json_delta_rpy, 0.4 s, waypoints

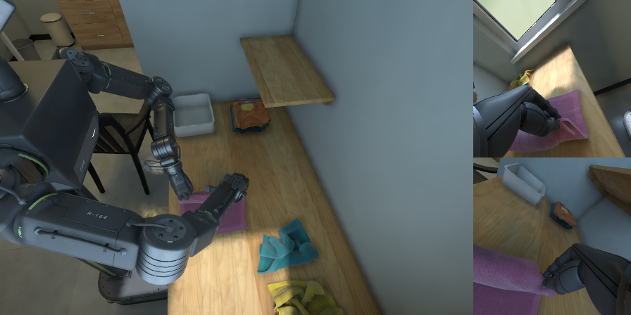R 528 -15 98, 0 0 -100, 37 93 0, 0, tips 13 30 105, 18 44 106, 3 43 106, -10 38 102, -24 40 92. L 327 -21 97, 0 0 -100, -41 91 1, 0, tips 10 -33 104, 19 -42 106, 1 -42 105, -10 -38 102, -23 -40 92. Base. Camera 463 -461 864, 9 62 -78, 99 -13 2

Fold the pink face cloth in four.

{"right": {"position": {"x": 0.3, "y": -32.3, "z": -31.8}, "rotation": {"roll": -0.1, "pitch": 0.0, "yaw": 0.0}, "thumb": {"thumb_x": 4.8, "thumb_y": 37.6, "thumb_z": -21.8}, "index": {"index_x": -3.0, "index_y": -22.6, "index_z": -12.2}, "middle": {"middle_x": 1.4, "middle_y": -12.9, "middle_z": -7.4}, "ring": {"ring_x": 0.0, "ring_y": -0.1, "ring_z": 0.0}, "little": {"little_x": 0.1, "little_y": -0.1, "little_z": 0.0}}, "left": {"position": {"x": 0.1, "y": -29.2, "z": -32.2}, "rotation": {"roll": -0.1, "pitch": -0.1, "yaw": 0.0}, "grip": 0.01, "thumb": {"thumb_x": 8.1, "thumb_y": -35.4, "thumb_z": -20.4}, "index": {"index_x": -3.8, "index_y": 21.5, "index_z": -11.9}, "middle": {"middle_x": 2.7, "middle_y": 9.0, "middle_z": -4.9}, "ring": {"ring_x": 0.0, "ring_y": -0.1, "ring_z": 0.1}, "little": {"little_x": 0.1, "little_y": -0.5, "little_z": 0.0}}, "base": {"forward": -0.1, "left": 0.0, "turn_left": 0.0}}
